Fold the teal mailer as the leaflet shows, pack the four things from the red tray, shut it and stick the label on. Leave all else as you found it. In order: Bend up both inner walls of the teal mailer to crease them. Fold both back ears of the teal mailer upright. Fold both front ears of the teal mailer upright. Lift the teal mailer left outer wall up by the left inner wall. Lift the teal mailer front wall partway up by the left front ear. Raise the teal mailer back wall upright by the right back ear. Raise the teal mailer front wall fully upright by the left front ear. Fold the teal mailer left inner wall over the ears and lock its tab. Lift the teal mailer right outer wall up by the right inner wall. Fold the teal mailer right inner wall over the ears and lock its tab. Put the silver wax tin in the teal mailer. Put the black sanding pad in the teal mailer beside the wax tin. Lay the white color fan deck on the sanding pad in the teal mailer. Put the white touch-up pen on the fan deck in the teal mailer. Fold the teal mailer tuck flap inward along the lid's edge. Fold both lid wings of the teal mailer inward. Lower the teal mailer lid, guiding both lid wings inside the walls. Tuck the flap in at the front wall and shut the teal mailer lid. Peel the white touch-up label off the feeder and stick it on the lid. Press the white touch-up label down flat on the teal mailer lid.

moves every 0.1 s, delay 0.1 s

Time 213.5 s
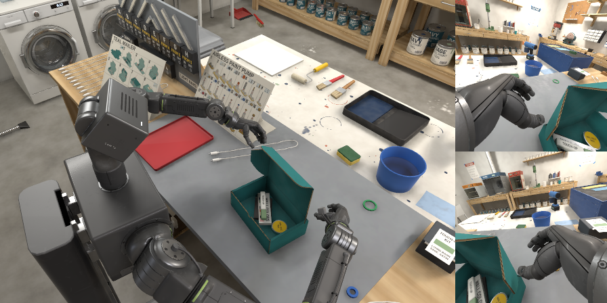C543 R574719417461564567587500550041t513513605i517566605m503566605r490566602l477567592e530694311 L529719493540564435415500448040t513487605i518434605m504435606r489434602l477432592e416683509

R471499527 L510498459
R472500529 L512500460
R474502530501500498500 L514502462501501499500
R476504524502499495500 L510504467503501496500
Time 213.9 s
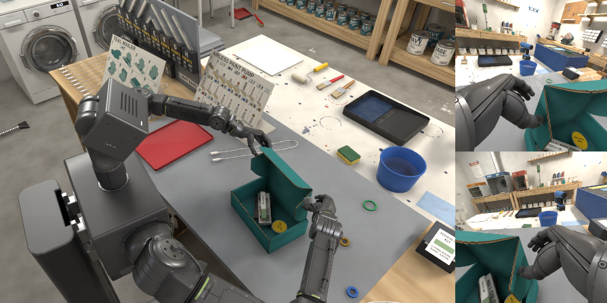C543 R565719426461564566586499551040t512513604i517566605m503566605r490566602l477567592e532695315 L533719480540564435414501448040t512487604i518434605m504435606r489434602l477432592e420683508

R476505514504499489500t501499500 L500505472507501492500
R477504503505499486500 L491505479510501489500
R480503496505499485500 L487503484511501488500
R483503493505499486500 L486503489510501488500t502500500
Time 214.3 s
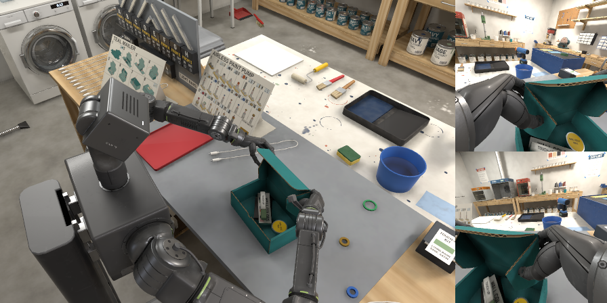C543 R558721430469566568584486552041t512513604i517566606m503566605r490566602l477567592e530700315 L533721471545566440414514450041t511487604i518434605m504434606r489434602l477432592e421689507

R486504493505499487500i500499500 L487504491509501489500
R487505494505499487500t502500500 L488505492509501490500
R487506494505499487500m500499500 L489506493509500490500t502499500
R487506493504500487500 L488506493509500490500
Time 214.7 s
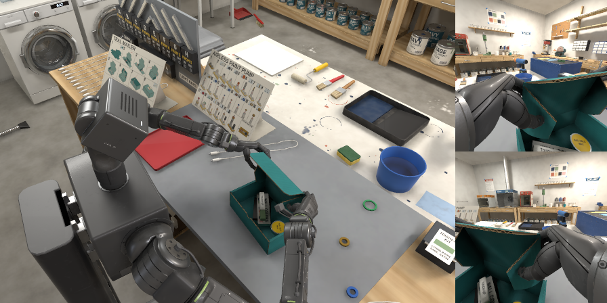C543 R555722428477566571581473552042t512512604i517567606m503566605r490566602l477567592e527702312 L530722469552566446416527453041t512487604i518434606m504434606r489434602l477432592e417694505

R487507493504500488500 L488507493509500490500i500502499
R488507493504500488500i500498499 L488507492510500490500
R488508494504500487500i500497499 L489508493510500490500
R489508494504500487500t501501501 L489508493509500490500i499502500
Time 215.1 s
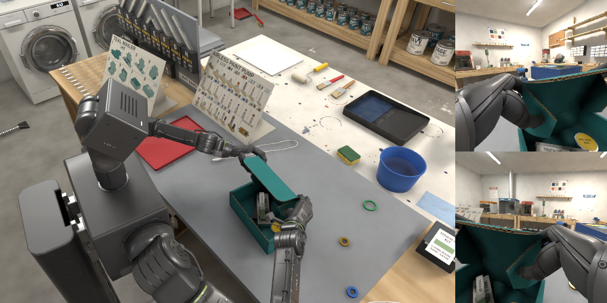C543 R551724426486565574576459550042t513512604i518567605m503566605r490566602l477567592e522708309 L527724467559566453420541457041t513487604i518434605m504434606r489434602l477432592e412701503

R488509494504500487500 L489509493509500490500m499501499
R489509494505500487500 L490509493509500490500
R489510494505501487500t501502500i500497500 L490510493509499490500e486526482
R490511495505501487500 L491510493509499490500
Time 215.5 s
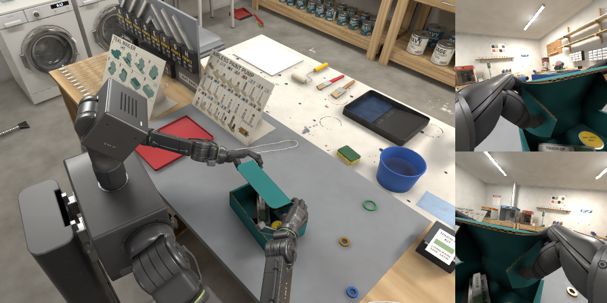C543 R548726424495563577569446548042t513512605i518567605m503566605r490566602l477567592e515714307 L524726465566563459425554462041t513487604i517434605m503434605r489434602l477432592e406709498

R490511495504501487500t501502499m501499500 L491511494509499490500m501500500
R491511495504501487500i500496500 L491511494509499490500t500499501i500503501
R491512495504501487500 L492512495510499490500m501500501
R491513496504501488500 L492512494510499490500i501503500
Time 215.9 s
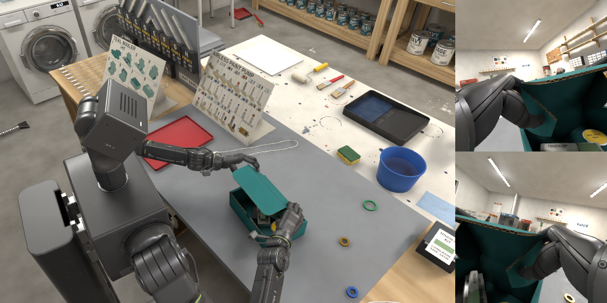C543 R545729423505559580561434545041t513512604i518566605m504566605r490566602l477567592e507722306 L521729464573559466432565467041t513487605i517434606m504434605r489434602l477432592e402717491

R491513496504501487500m500499500 L492512494510499490500
R493511497504501490500 L493511496508499491500
R496507498502501493500t501503500m499499500 Lt500498500
R498504499i500496501 L498504499t500498499
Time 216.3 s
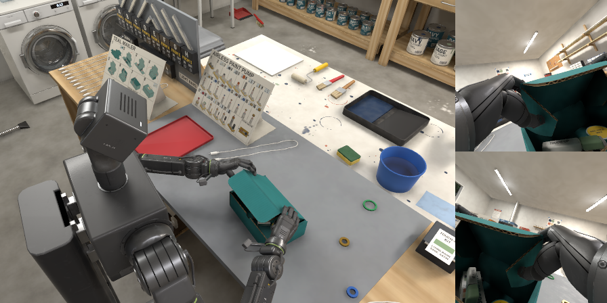C543 R543733421513554583552425541041t513512604i518566605m504566605r490566602l477567592e497728307 L519732462579554473440575474041t513488605i518435605m504434606r489434602l477432592e397726481

Li500502500
Rt500503500 Lt500498499
hold
R501499497t500501500i500498499m500501499r500502500l500503500
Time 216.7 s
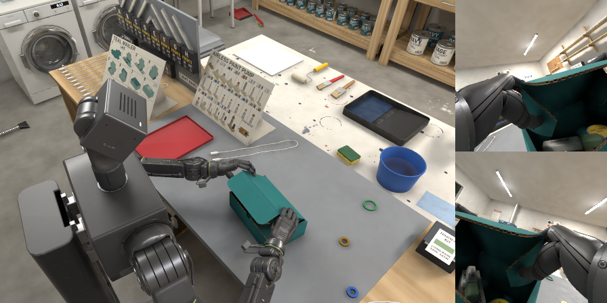C543 R543733421514554583550424541041t513513604i518566606m503566605r490566602l477567592e495729308 L519733462580553473441576474041t512488604i518434606m504434606r489434602l477432592e396729478

R509495481500500502500t500494500i500504499m500508499r500508500l500508500 Lt501497500
R518488464499500503500t500493500i500506499m500509499
R520473459498501503500t500493500i500506499m500506500
R516458466497502502500t501495500i500504500 Li499503499m499500499
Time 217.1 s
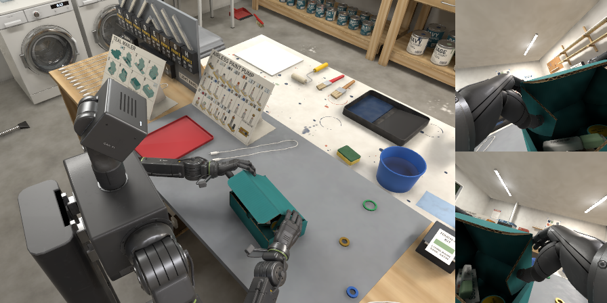C543 R546731415513555583552425541052t512507604i518570605m503573604r490573602l477575592e497726304 L519733463580553473441576474041t512487604i518433606m504434606r489434602l477432592e396729478

R505449486494502502500t500498500
R494449504491501504500t500501500e537458489 Li499504499m499501499
R485462518488499508500t500501500e544459501 Lm500501500
R480479524486497512500t500501500e545464511
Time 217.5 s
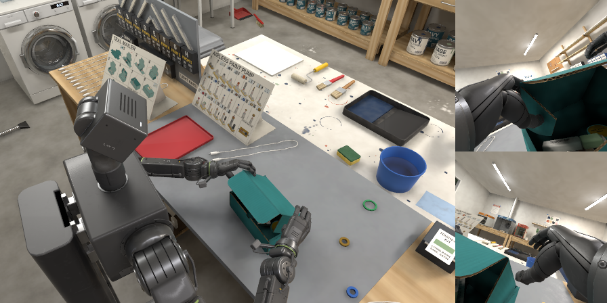C543 R548717410513561578555430545056t513505604i518573605m503574605r490574602l477575592e505713295 L519733462580553473441576474040t512486604i517433605m503434605r489434602l477432592e396729477

R478491526484495515500e542471520 Li500504500
R477497527483494516500e538479526 Lt501499500
R476498528483493516500e534485533 Li500505500
R475499529483493516500
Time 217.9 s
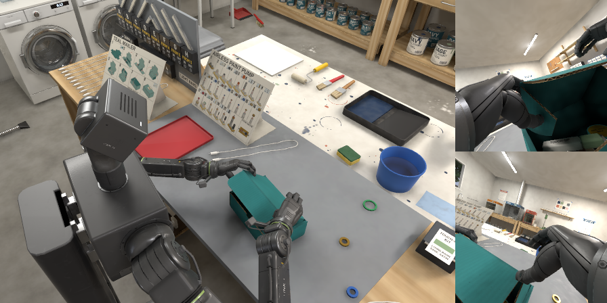C543 R541714419498574567563448558056t513505604i518573605m503574605r490574602l477575592e519704300 L519733462580553473441576474040t512486604i517433605m503434605r489434602l477432592e396729477

R475499529483493516500 Lm501501500
R475499529483493516500 Li500505500
R475499530483493516500
R474500531483494516500 Lt501499500
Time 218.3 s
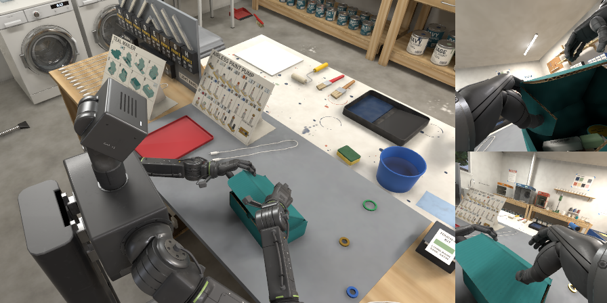C543 R533714428480583551565473571056t513505604i518573605m503574605r490574602l477575592e528702313 L519733462580553473441576474040t513487604i518434605m504434605r489434602l477432592e396729477

R471506538486495513500 Lm500501500
R469514543490496509500
R473521541494498505500 Lt501499500i500505499
R479524532
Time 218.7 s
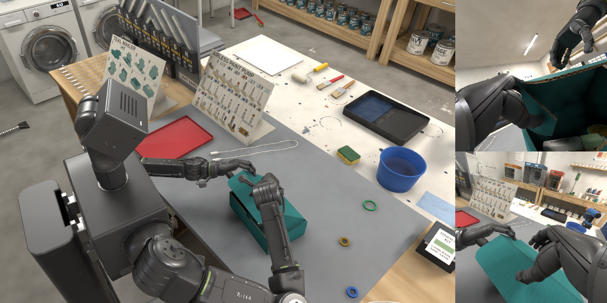C543 R523718441465586536563494577056t513505604i518573605m503574605r490574602l477575592e533704335 L519733462580553473441576474040t513487604i518434606m504434605r489434602l477432592e396729477

R487518518 Li500505499
Lt501499500m499501499
R498504501 Li499505500m499501500
Lm499500500
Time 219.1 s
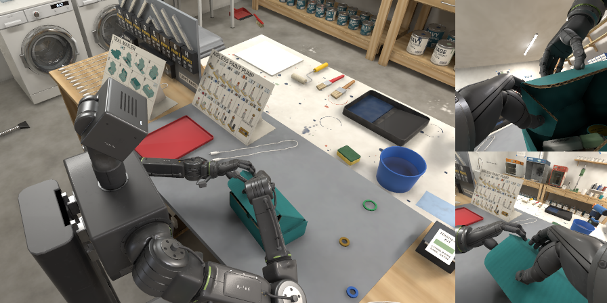C543 R519722446464586535563495577056t513505604i518573605m503574605r490574602l477575592e531707340 L519733462580553473441576474040t513488604i518435605m503435605r489434602l477432592e396729477

Lm500499500
Lt501498500
hold
Rt500501500 Li500504499
R499500500 Lt501497500i500503499
hold
Rt499502500
hold
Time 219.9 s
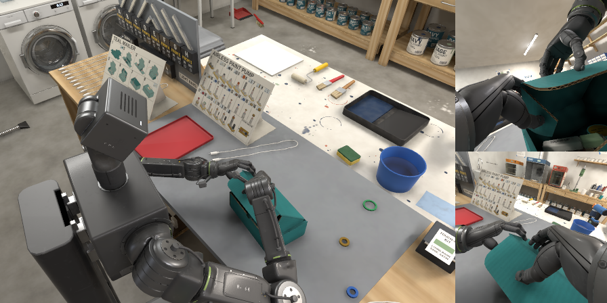C543 R519723446464586535563495577056t513505604i518573605m503574605r490574602l477575592e531707340 L519733462580553473441576474041t513488604i518435605m503434605r489434602l477432592e396729477

hold
L489497519t501503500i499496500m500494500r500494500l500494500
L482495539499499500500t501511500i499489500m500489500r500488500l500489499
L488495555496496503500t501519499i499484500m500484500r500486500l500487496
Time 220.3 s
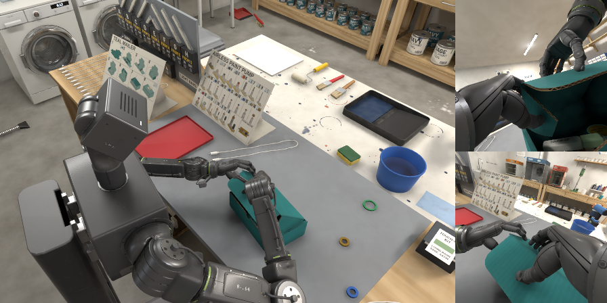C543 R519723446464586535563495577056t513505604i518573605m503574605r490574602l477575592e531707340 L518733463580553473441576474042t513488605i518434605m503433605r489433602l477431592e396728477

L503496558492492506500t500522497i500483500m500483500r500482500l500489495
L523500553489488509500t499514498i501488500m500487500r500489500
L537503545487486512500t499506499l500494497
L544506538488486515500i501496499r500497500l499495497
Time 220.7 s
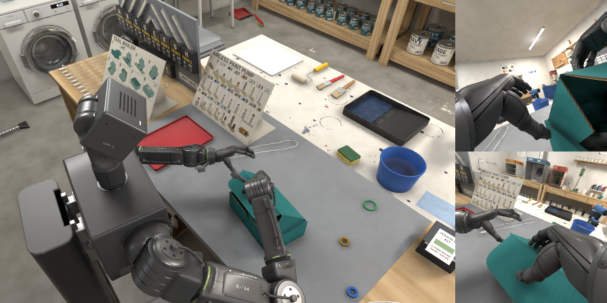C543 R519723446464586535563495577055t512506604i518573605m503574605r490574602l477575592e531707340 L517732481579556474439571465081t513510603i517414605m503413605r489413602l477419589e395721485

L546507532489487518500l499495497
L544509527491489520500
L542510521492491522500l499496498
L539512514492494524500e558456522
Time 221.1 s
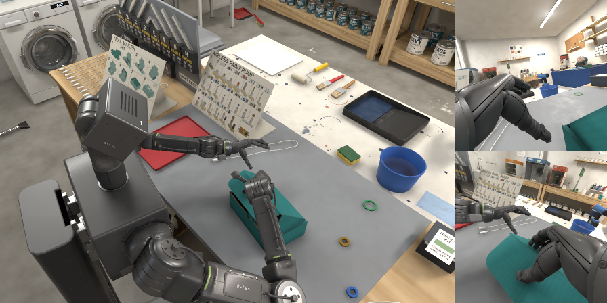C543 R519723446464586535563495577055t513506604i518573605m503574605r490574602l477575592e531707340 L532735493572565477434554448081t512511603i518411604m503411605r489410602l477416588e410713496

Rt499500501e502497500 L536512508492496525500e559455516
L533513504493497525500e559458508
L531513501493498524500e558462500
L528514494494499524500
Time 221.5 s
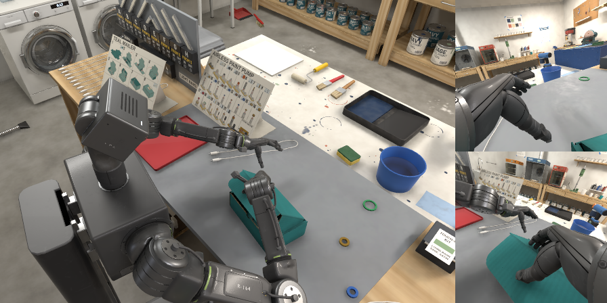C543 R519723446464586535563495577055t513506605i518573605m503574605r490574602l477575592e532707340 L544740497554580473426530440081t512511603i518411604m503411605r489410602l476412586e429699501

L525516488494500524500
Rt500500499 L522518481494500525500
L520519476494500524500
L519522466495500522500
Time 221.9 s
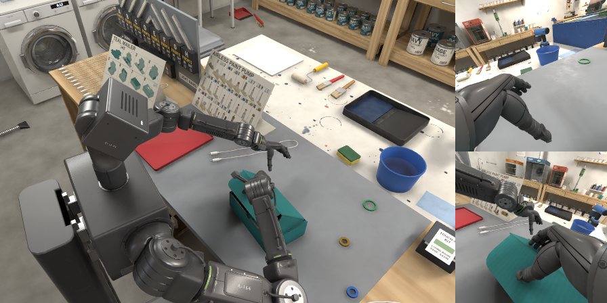C543 R519723446464586535563495577055t513506605i518573605m503574605r490574602l477575592e532706340 L552746494531589467422505438081t512511603i518411604m503411605r489410602l476412586e446691498

R499500499501500499500t500505500i500496500m500497500 L516523459496500518500
R498503499505500496500t500514499i500492500m500495500 L508521457498500512500
R496506499509500493500t500512500m500495500r500492500l500497501 L499515463
R496511499514500489500t500506500m500495500l500492500 L495508476
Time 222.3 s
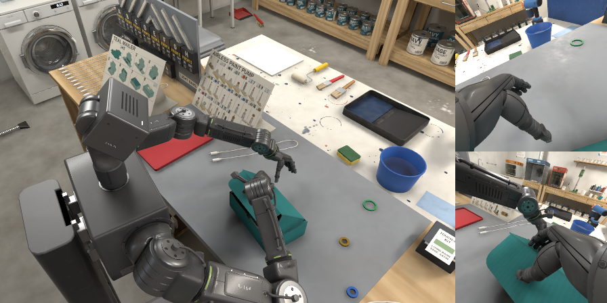C543 R520723446465586536563493577050t513509605i518570605m503573605r490574602l477575592e532707340 L557754483511592462423484438081t512511603i518411604m503411605r489410602l476412586e460691489

R497514500516500486500t499503500i500495500m500494500r500489500l500488500
R501517501516500487500m500495500r500499500l500490499 L497501496
R504519502514500489500t499497500i500505500m500504500r500507500l500509499
R508519504509500493500t499502499i500498499m500497500r500499500l499506501
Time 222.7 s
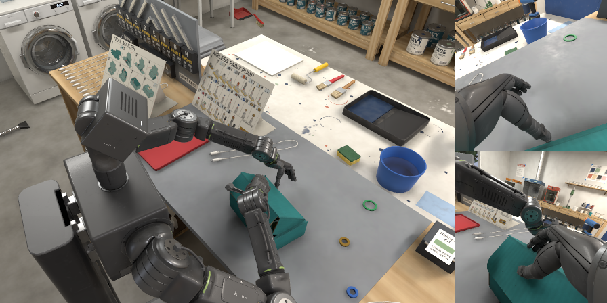C543 R519726446476583550561473574039t514513605i518564605m503566605r490565602l477563592e527713334 L556756477510592463423483438081t512511603i518411604m503411605r489410602l476412586e460692488

R510517506t498496500i500507500m500506500r500506500
R511514507500500500500t497496500m500504500r500502500l500502499
R511511507497500502500t496494500i500507500m500506500r500506500l501504499
R508507505t495497500l501503499
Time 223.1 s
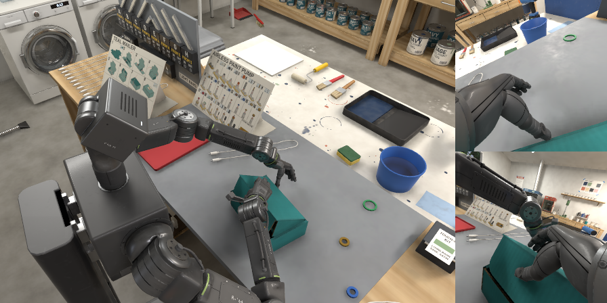C543 R522732448480581556559465572051t516507605i518570606m503570605r490571603l476570593e524717333 L556756477510592462423483438081t513509603i518411604m503411605r489410602l476412586e461692488

Rt494501500i500502500
R502502501t493504500l500501500 Lt500504499
Rt493507500l500500501 Lt500505498
Rt492508500l500501500
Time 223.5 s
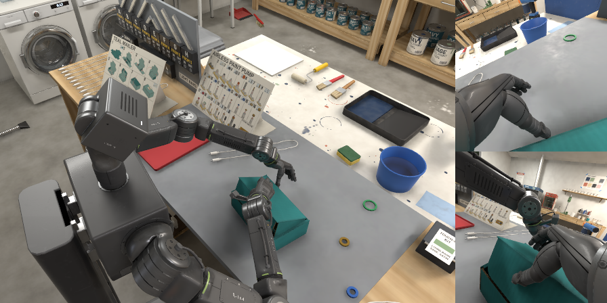C543 R524733449478582553560468573061t516499604i518573605m503573605r490574603l477574592e525716334 L556756477510592462423483438081t513507604i518411604m503411605r489410602l476412586e461692488

Rt492509500 Lt500506497
Rt492510500 Lt501507497
Rt492510500 Lt500507497
Rt493511499 Lt498507498
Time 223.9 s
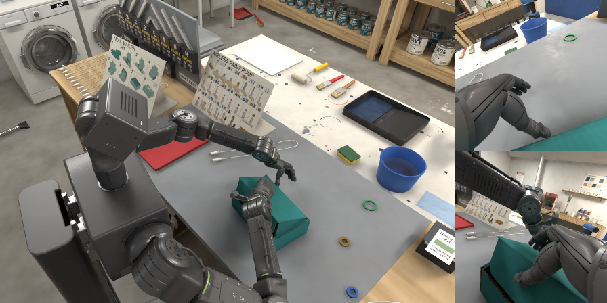C543 R524733449478582553560468573060t514501604i518573605m503573605r490574603l478573592e525716334 L556756477510592462423483438081t513507603i518411604m503411605r489410602l476412586e461692488

Lt500507498
Rt495510499 Lt501508497
Rt495509500 Lt500509497
Lt502510496
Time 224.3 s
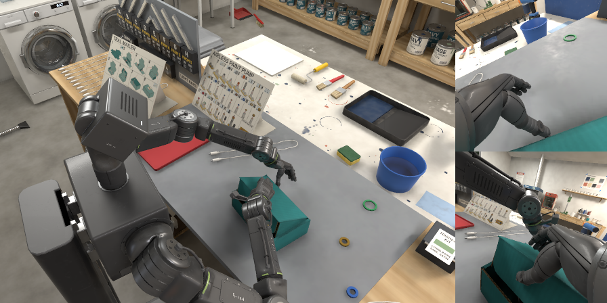C543 R524733449478582553560468573056t511505604i518573605m503573605r490574603l478573592e525716334 L556756477510592462423483438081t513506604i518411604m503411605r489410602l476412586e461692488

Rt496508500
Lt500511496
Lt502511495
R500503499502500498500 L498499498t501512495
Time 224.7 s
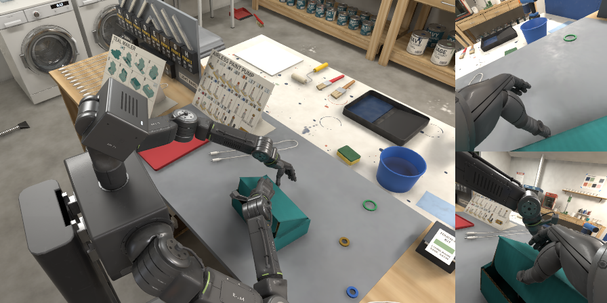C543 R524734449478582553560468573055t511506604i518573605m503573605r490574603l478573592e525716334 L556756477510592463423483438081t514507603i518411604m503411605r489410602l476412586e461692488

R501507498506499495500t497507500 Lt500512495
R500511497510499492500 Lt501513495
R500513495513499489500t497507500 Lt500514494
R497514493514499488500 Lt499514494
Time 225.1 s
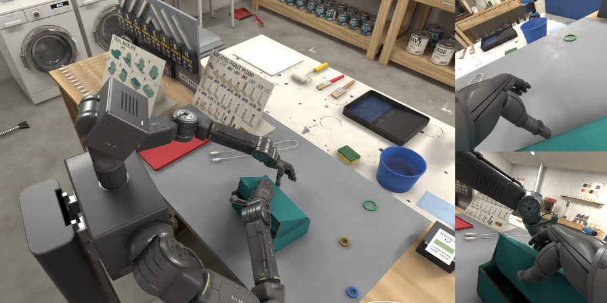C543 R524735449482579558558461571054t511507604i518573605m503573605r490574603l477574592e523718332 L556756477510592463423483438081t514508603i518411604m503411605r489410602l476412586e460692488

R495514492514499488500t498505500 Lt501513495
R494512493509499493500 Lt500511495
R496506495499499501500t498504500 Lt499509496
R498500498490499509500t499504500 Lt500508496
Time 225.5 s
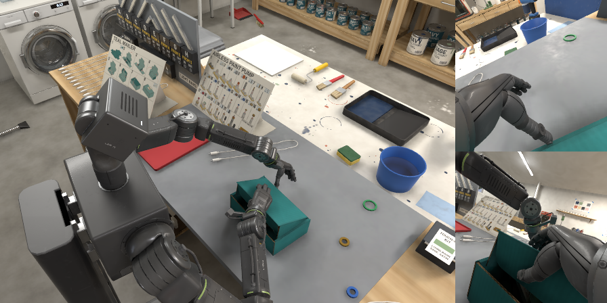C543 R523739447489573568552446566053t511508604i518573605m503573605r490574603l477574592e515724327 L556756477510592463423483438081t513514601i518411604m503411605r489410602l476412586e460692488

R499496499483499513500t499503500 Lt502506498
R499497500481500515500t500503500e534469515 Lt501504498
R498499499480500515500t500503500 Lt503503499
R498503499480500515500r499498500 Lt503502499
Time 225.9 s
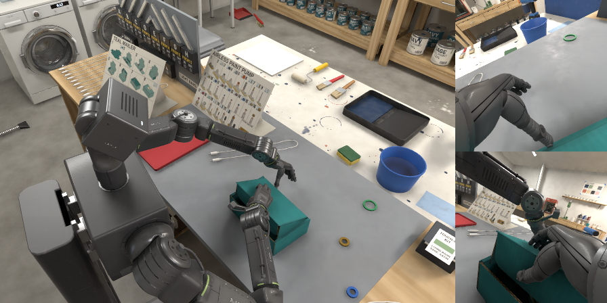C543 R523739446479581555558465574056t511506605i518573605m503575605r490576602l477574592e522718329 L556756477510592462423483438081t513516601i518411604m503411605r489410602l476412586e460692488

R498507500480499515500t500504500m500497501r499496500 Lt502501500
R497511500483499513500t500505500 Lt502500500
R497515499r499494500 Lt502500500
R497517499494500505500t501509500m500496500r498493500 Lt502499500
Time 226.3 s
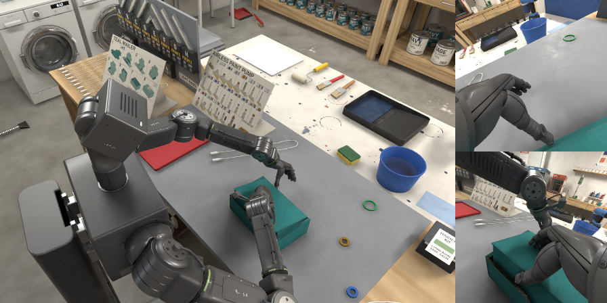C543 R522740446467586539561488578061t512501604i518573605m503575606r490578602l477574592e529711335 L556756476510592462423483438081t515515601i518411604m503411605r489410602l476412586e460692488

R498517499r498492500 Lt501498501
R498515499t501512501r498491501 Lt500497502
R499511500t500505500m500501500r499493501 Lt499497502
R498507499t500498500
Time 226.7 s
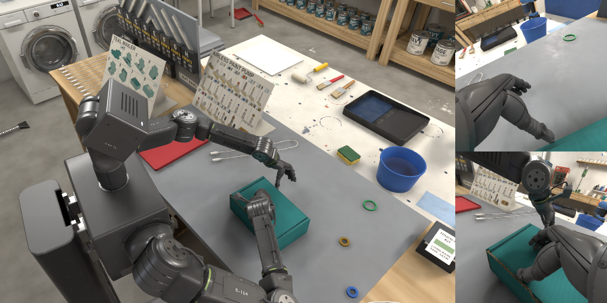C543 R521745446465586536561492579050t513511605i518573605m504571605r490573601l477574592e528712336 L556756477510592462423483438081t516513603i518411604m503411605r489410602l476412586e460692488

Rt500495500 Lt497498500
Lt497499500
Rt500497500r498495501
hold
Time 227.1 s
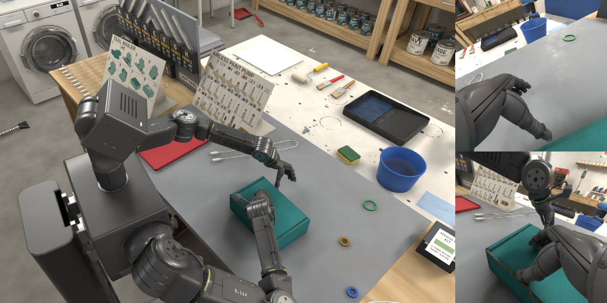C543 R522745446466586537561491579054t513506605i518573605m503573605r491573601l477574592e528712336 L556756476510592462423483438081t513510603i518411604m503411605r489410602l476412586e460692488

Rr497495501
R498503499t500502500i500498500m500497500r498494501l499499500 L500496500t500492501i500503501m500503500r500503500l500502501e502495500
R502485496499501501500t500508500i500492500m500492500r499490501l499494500 L501478501t500487501i500508501m500508500r500508500l501506503e502486504
R508468491501502500500t500511500i500488500m500488500r499488501l499491499 L502459502500501500500t500484501i500511501m500512500r500512500l501508504
R523463480505504496500t500503500i500498500m500499500r499494500l500496499 L499447500503504498500t500487500i500512500m500512500r500512500
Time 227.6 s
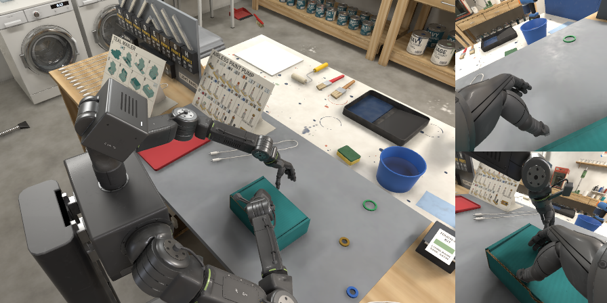C543 R522742445466586537562491578042t513512605i518566606m504565606r489565603l477567593e529711335 L556751477510592462423483438067t513499604i518419606m503418605r489418602l477417589e460689489

R537471468509507492500t501515498i499493499m500496499r500496500l500496499 L495448495505509496500t500487500i500511500m500512500r500512500l500507503
R547485459512509489500t500501500i500497500m500497500l500499500 L490461491508513493500t500487500i500512500m500512500r500512500l500510502
R552493455513509487500t500501500i500498500m500498500l500497500 L487475489510516492500t500486500i500512500m500512500r500512500l500511501
R554497454512509484500t500511497i500492499m500495499l500499500 L485486488511517491500i500512500m500512500r500512500l500512500
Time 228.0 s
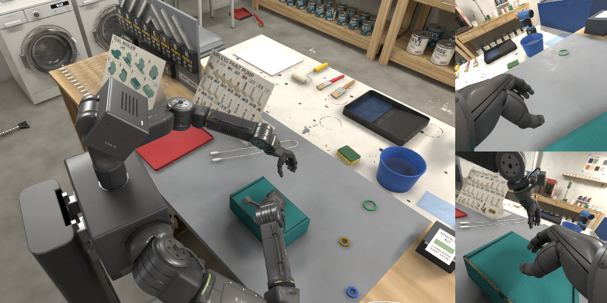C543 R534735436476585547566479572030t513519604i518561605m504562605r489562602l477564592e529707325 L555738476511594467417490445041t513485604i518432605m503431605r489431602l477427592e458684493

R555498455511509482500t499500500i500499500m500499500 L485491489511518490500t500497500i500511500m500511500r500511500l500511500
R554498456510509480500t500499500 L484492489511518490500t500498500i500505500m500505500r500506500l500505500e483496512
R553498456509509479500 L484492488511518490500t500501500i500501500m500501500r500503500l500506500
R552498456509510478500 L484492487511518491500t501491498i500505499m500502499
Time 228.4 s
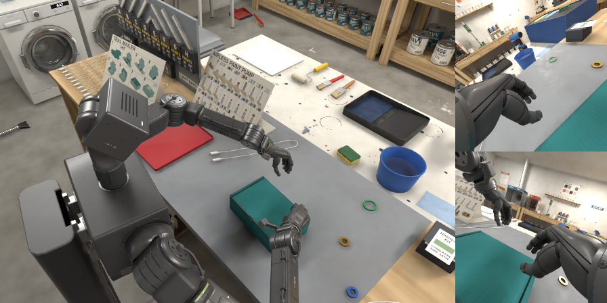C543 R553734422498581559566457561028t513520604i518560605m504561605r489561602l477563592e524706310 L551735472516596477408506462023t513478604i518443606m503443605r489443602l477439592e452683498

R552499457508510478500 L484493487511518491500t500499500i500502500m500502500l500502500
R552499457507511478500 L484493488511518491500t500493498i500505499m500503499l500501500
R552500458507511478500 L484492488510518490500t501486496i499508498m500505499
R553500458506512478500 L484492489510518490500t499503501i500499500m500500501
